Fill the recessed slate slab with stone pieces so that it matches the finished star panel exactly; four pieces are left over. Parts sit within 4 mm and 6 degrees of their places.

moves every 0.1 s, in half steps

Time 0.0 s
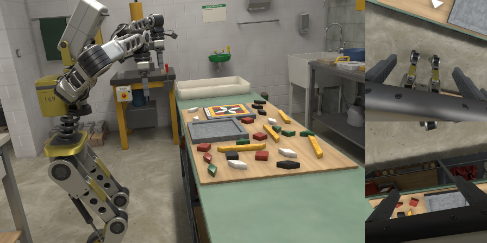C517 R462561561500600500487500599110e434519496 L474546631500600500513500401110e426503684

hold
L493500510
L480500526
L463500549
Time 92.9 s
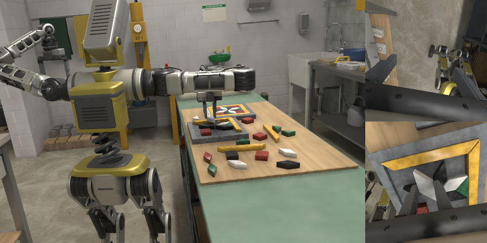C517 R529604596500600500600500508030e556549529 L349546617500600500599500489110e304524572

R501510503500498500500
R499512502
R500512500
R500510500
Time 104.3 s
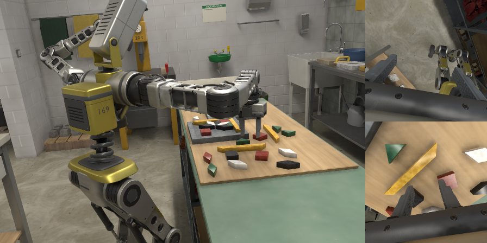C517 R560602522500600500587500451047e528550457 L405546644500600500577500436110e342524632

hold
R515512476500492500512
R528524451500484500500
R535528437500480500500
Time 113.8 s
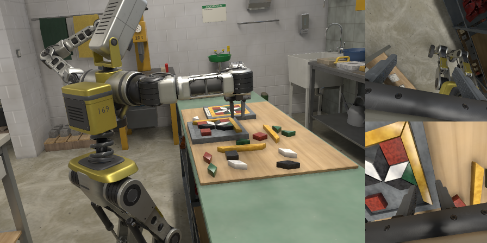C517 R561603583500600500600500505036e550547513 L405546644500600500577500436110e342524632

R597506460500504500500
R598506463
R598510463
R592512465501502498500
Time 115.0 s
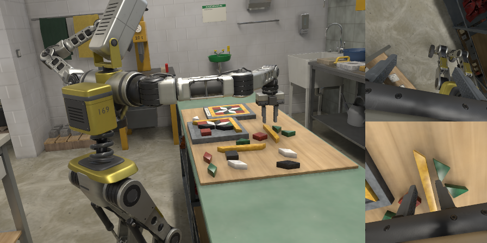C517 R591607571500600500600500503036e550550512 L405546644500600500577500436110e342524632

R499538449
R500536461
R499524487
R499516502
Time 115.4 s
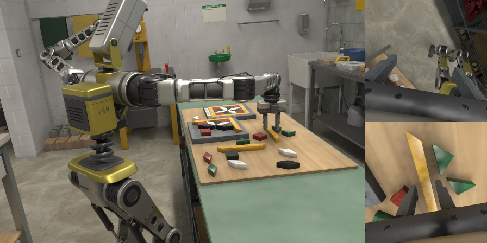C517 R591614564500600500600500503036e550552505 L405546644500600500577500436110e342524632

R501512503
hold
R500504500
R500502500500500500475
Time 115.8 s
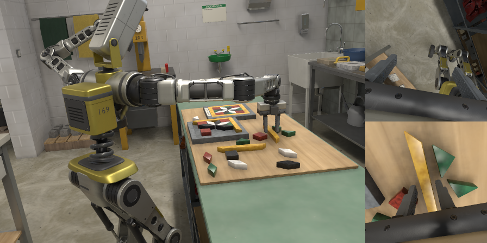C517 R591616564500600500600500503034e550553505 L405546644500600500577500436110e342524632

hold
hold
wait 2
R500492500
R500480500
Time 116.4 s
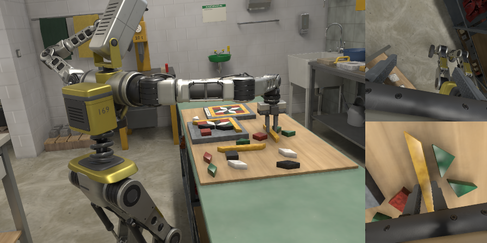C517 R591615564500600500600500503021e550553505 L405546644500600500577500436110e342524632

R500464500
R498450499
R493452501500494500500
R484470502500482500500
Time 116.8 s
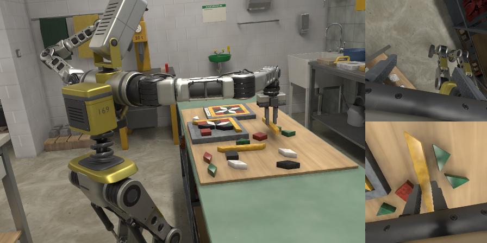C517 R590606564500600500600500506021e550550504 L405546644500600500577500436110e342524632

R473482501500470500500
R462482501500464500500
R453480501499462502500
R451482502499462502500
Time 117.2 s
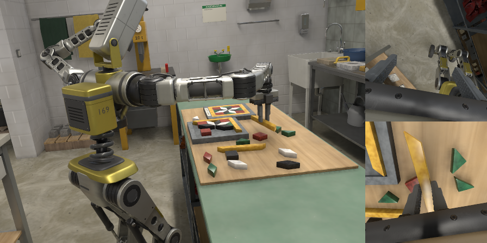C517 R582602564500600500595500532021e549549500 L405546644500600500577500436110e342524632

R452486500500464500500
R452488500500464500500
R452488500500462500500
R451488502499462502500e497490488
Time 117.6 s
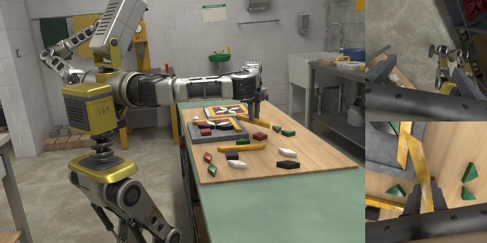C517 R572600564501600500582499557021e549548496 L405546644500600500577500436110e342524632

R452490500499462502500
R452492500500462500500
R451494502500462500500
R453494503500464500500
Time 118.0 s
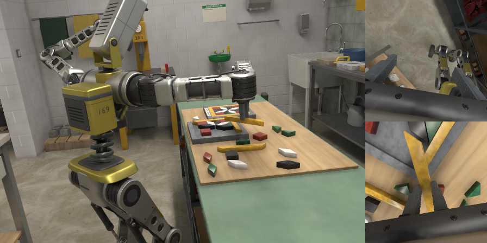C517 R561598565501600500563500578021e548547494 L405546644500600500577500436110e342524632

R453494501499464502500
R452496500499462502500
R452498500500462500500
R452500500500462500500
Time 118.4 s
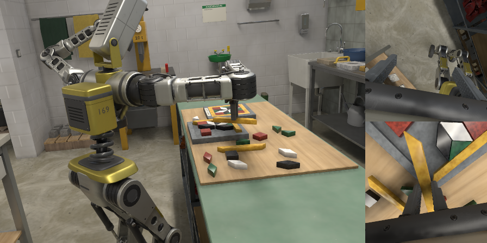C517 R551598565501600500539500592021e548547493 L405546644500600500577500436110e342524632

R451502502499462502500
R451504502499464502500
R453504501500464500500
R453506501502462501500
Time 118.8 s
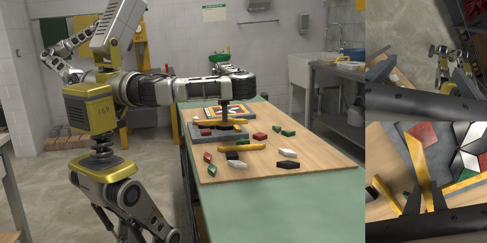C517 R541599565500600500513500599021e548547493 L405546644500600500577500436110e342524632

R458506501502464501500
R469508501500468500500
R482506501500478500500
hold
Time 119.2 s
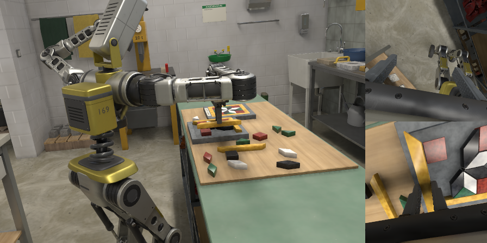C517 R535601565500600500492500600021e548548494 L405546644500600500577500436110e342524632

R498498499
hold
hold
R500502500
R500506500e499494502
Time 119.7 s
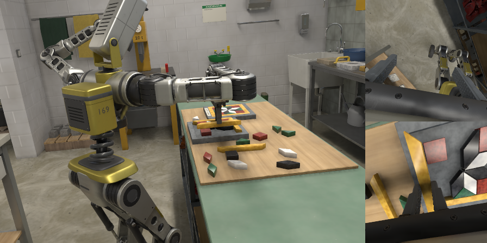C517 R535601565500600500493500600021e548548494 L405546644500600500577500436110e342524632

R500510500
R499510502
R500512500
R500510500
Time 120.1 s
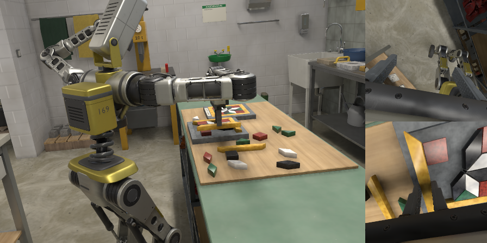C517 R535604565500600500493500600021e548548494 L405546644500600500577500436110e342524632

R500510500
R498510499
R498512499
R500510500
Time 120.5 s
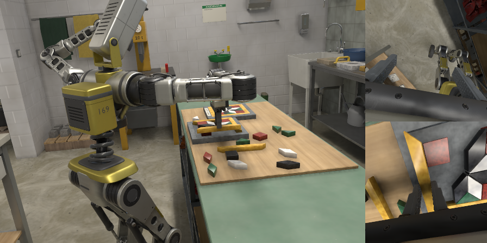C517 R535606565500600500493500600021e548549494 L405546644500600500577500436110e342524632

R500510500
R500510500
R500510500
R500510500
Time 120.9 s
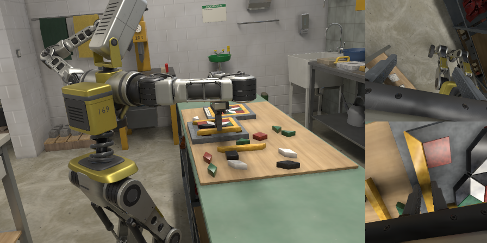C517 R535608565500600500493500600021e548550494 L405546644500600500577500436110e342524632

R500510500
R502510501
R503510499
R501510498
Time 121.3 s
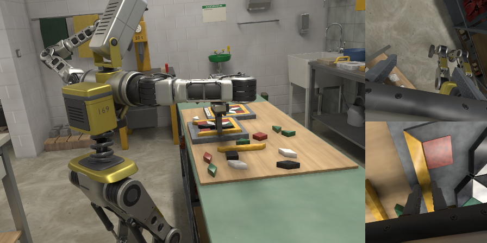C517 R535611565500600500493500600021e548551494 L405546644500600500577500436110e342524632

R501506498
R500502500
hold
hold
R500500500500500500510
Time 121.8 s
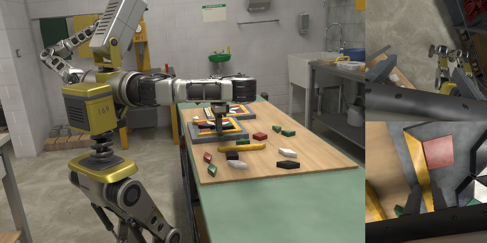C517 R535612565500600500493500600021e548551494 L405546644500600500577500436110e342524632

R500500500500500500504
hold
hold
hold
hold
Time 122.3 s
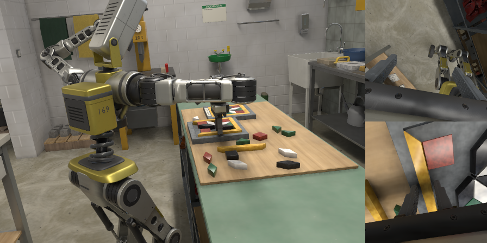C517 R535612565500600500493500600024e548551494 L405546644500600500577500436110e342524632

hold
R500490500
R500474500
R508472488500506500500
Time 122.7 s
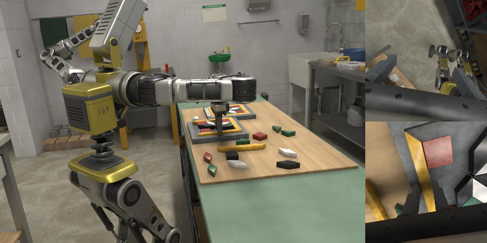C517 R535609565500600500493500600025e548550494 L405546644500600500577500436110e342524632

R518480469500512500522
R533486445500518500500
R548486423500522500500
R555486411500522500500
